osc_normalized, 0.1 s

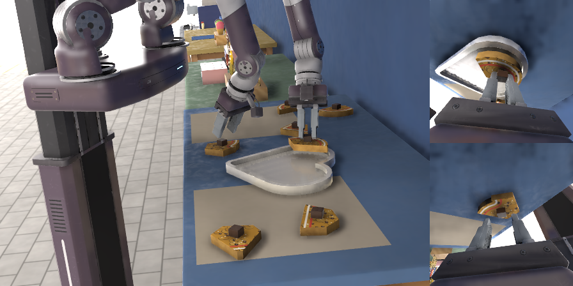R 223 167 66, -45 22 -87, -44 -90 0, 44. L 457 140 68, 5 -46 -89, 99 11 0, 21. Base. Camera 744 -1195 498, -36 88 -31, 93 35 -9

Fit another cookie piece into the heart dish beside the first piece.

[-0.005, -0.002, -0.008, 0.000, 0.000, 0.000, 0.06, 0.000, -0.003, -0.007, 0.000, 0.000, 0.000, 0.59, 0.000, 0.000, 0.000]
